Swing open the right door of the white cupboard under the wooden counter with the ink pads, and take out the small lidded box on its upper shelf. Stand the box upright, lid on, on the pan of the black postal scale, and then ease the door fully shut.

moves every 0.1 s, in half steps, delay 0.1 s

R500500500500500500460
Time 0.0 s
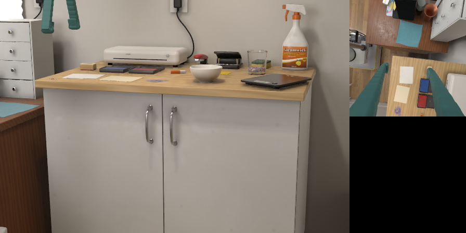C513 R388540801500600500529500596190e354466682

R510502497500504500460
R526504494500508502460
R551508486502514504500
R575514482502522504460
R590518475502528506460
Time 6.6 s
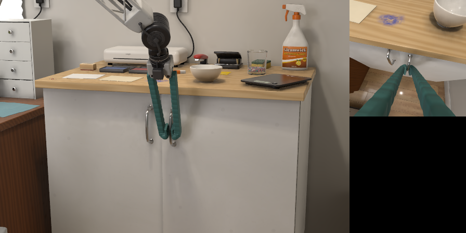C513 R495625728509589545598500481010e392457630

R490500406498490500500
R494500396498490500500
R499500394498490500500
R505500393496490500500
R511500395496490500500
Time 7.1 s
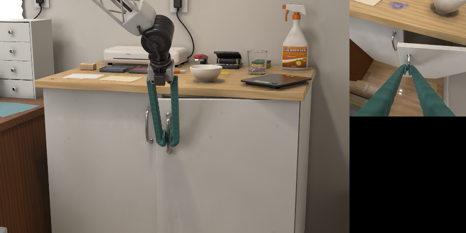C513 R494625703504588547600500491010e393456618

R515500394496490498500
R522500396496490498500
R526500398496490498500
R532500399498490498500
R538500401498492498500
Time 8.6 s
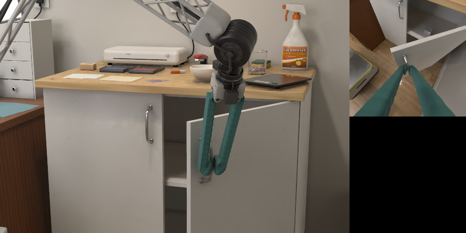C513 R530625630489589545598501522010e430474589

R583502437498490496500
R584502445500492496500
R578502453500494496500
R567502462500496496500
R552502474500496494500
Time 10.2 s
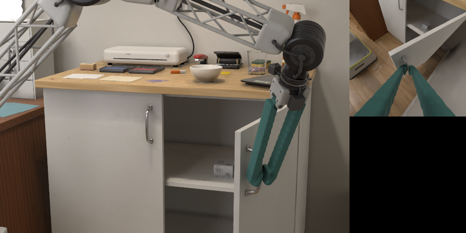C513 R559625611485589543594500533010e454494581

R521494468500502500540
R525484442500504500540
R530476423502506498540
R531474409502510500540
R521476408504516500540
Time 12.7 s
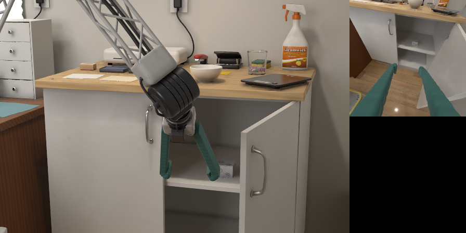C513 R512632645511568572599500485110e416466584

R529524604514506497500
R529526604514506497500
R529524604514508497500
R529524606514508495500
R529524604514506495500
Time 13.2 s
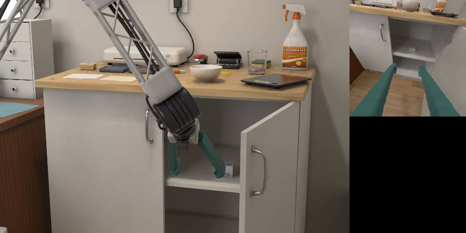C513 R519639672516560578598501479110e427472594

R529526604514506495500
R529526604514506495500
R529526606514506495500
R529528604514506497500
R531530604514506495500
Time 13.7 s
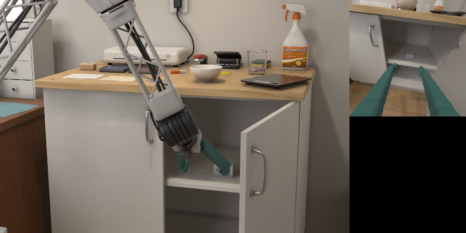C513 R525646700521552583597500475110e440481608

R530532602514506495500
R530536602514504495500
R530538602514504495500
R532538600516504495500
R532538594514504495500
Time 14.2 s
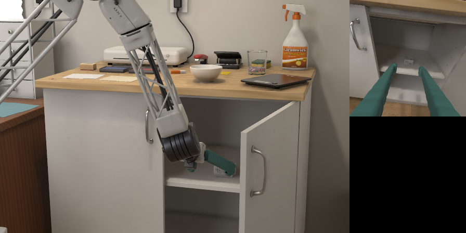C513 R532655726526543587596501472110e453496625

R527536584514502495500
R521528564510502495500
R515520541508502495500
R508506519
hold
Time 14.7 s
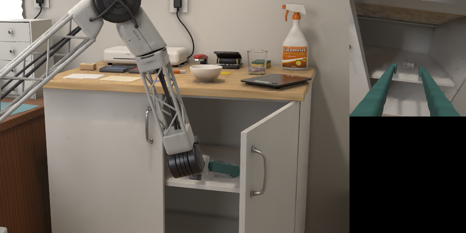C513 R537663742528535590596500470110e462507635

R502496502
hold
hold
hold
R505506514500498500483
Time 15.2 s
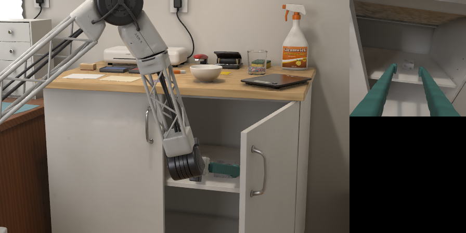C513 R538663743528534590595500470110e462507635

R513514531
R520524553
R521526564
R524528570
R523524564
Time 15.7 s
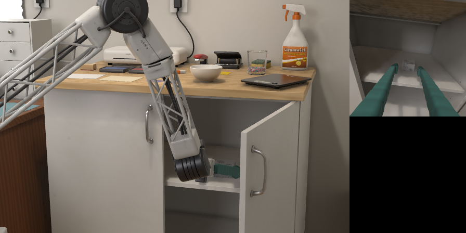C513 R543668756527534590596500472093e465515644

R516522553500500500500
R511514537
R505506518
R500502506
hold
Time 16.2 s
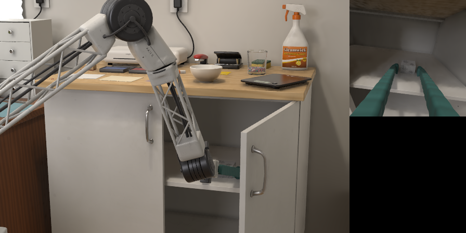C513 R545672765526534590596500472093e466519650

hold
hold
R500498500500500500479
hold
hold
hold
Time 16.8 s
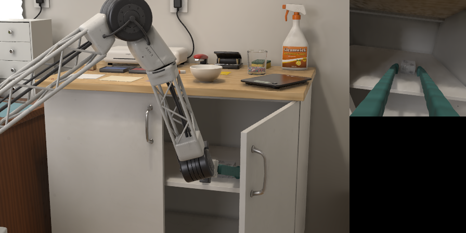C513 R545672765526534590596500472088e466519650

hold
hold
R498492496500500500496
R498480494
R494464480
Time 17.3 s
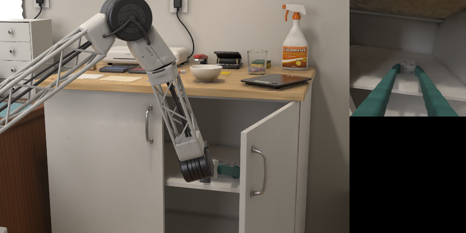C513 R545671765527534590596500472074e465518649

R489452459
R481446433
R473456412
R468464400
R467468396
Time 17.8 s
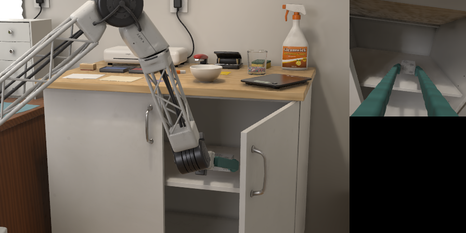C513 R540660749528534590596500471074e460505636

R467466396
R470462398
R474458400
R478450401
R484438407
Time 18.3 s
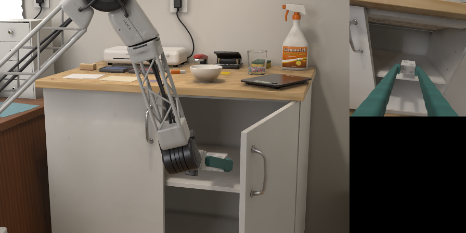C513 R533650722527534590596500471074e453494617

R491426414
R502416426
R511406437
R518400448
R523396460
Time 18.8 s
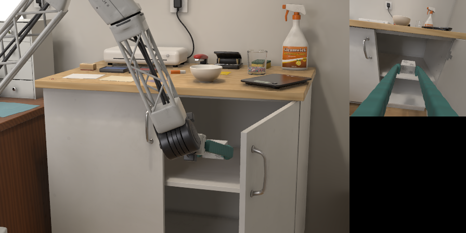C513 R533628702526535590596500472074e438480602

R528394472
R532394479
R537394483
R537392487
R535392489
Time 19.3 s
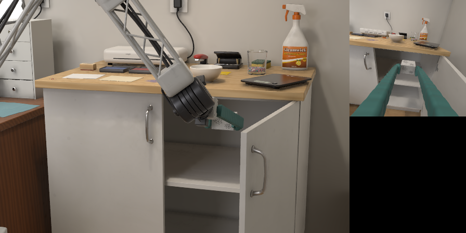C513 R541601695526536590596501472074e424470599

R535392489
R539394491
R544394496
R551402512
R559412529
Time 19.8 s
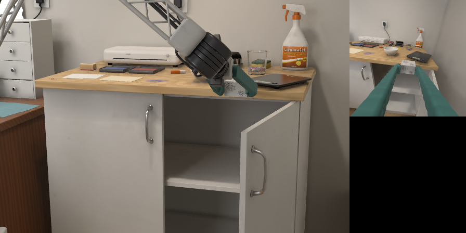C513 R552573694525536590596501473074e417465598

R564428549
R570448567
R571470579
R569488589
R568500591
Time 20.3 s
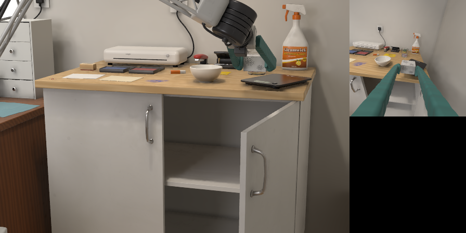C513 R569559709525536590596501473074e426471606

R566506593
R566508593
R566508593
R559520583
R548538568
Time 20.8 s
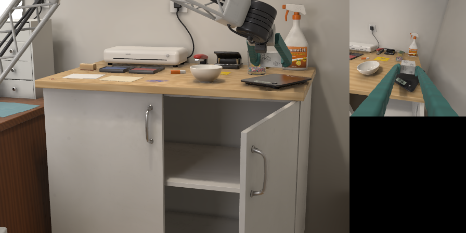C513 R586560734525536590596501473074e441483618

R532546546
R516544521
R502530504
hold
hold
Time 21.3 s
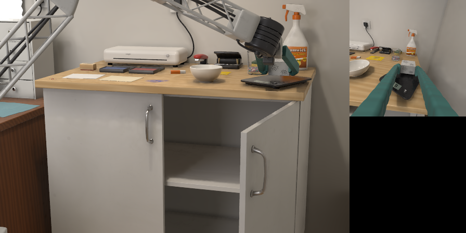C513 R591570742527534590596500472074e446488622

R500498500
hold
hold
R500504500
R500508500
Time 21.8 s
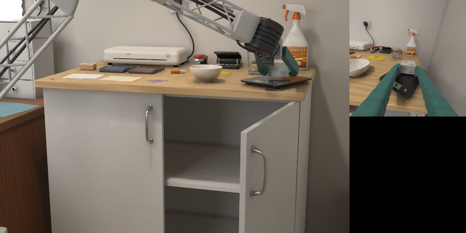C513 R591570742526534590596500472074e446488622

R500510500
R500508498
R500506498
R500504500
R500506500
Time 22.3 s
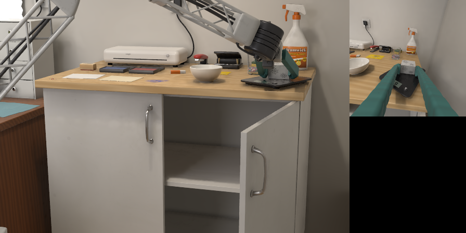C513 R591572742526534590596500472074e447489622

R500506500
R500500500
hold
hold
hold
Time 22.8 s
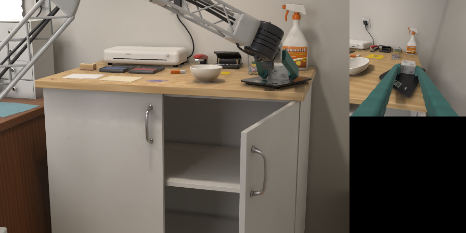C513 R592572742526535590596500472074e447489622

hold
hold
R500500498500500500517
hold
hold
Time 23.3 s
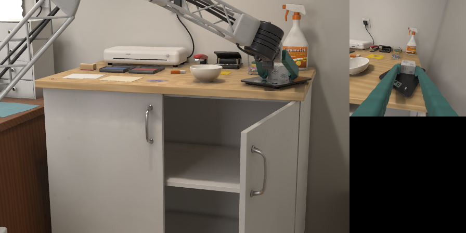C513 R592572742526534590596500472074e447489622

hold
R500498500
hold
R498496498
R495490488
